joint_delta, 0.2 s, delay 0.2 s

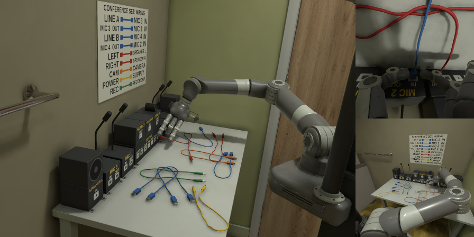R joints 32 74 85 82 -91 75 -105, 748 196 36, 23 33 -92, -67 73 10, 23, tips 0 -24 158, 30 125 157, 0 22 161, -30 124 158. Torso joints 563. Camera -396 1059 574, 74 -60 -30, -61 -79 7

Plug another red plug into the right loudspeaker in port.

R516476517516518528469499t500500500i500499500m500500500r500500500
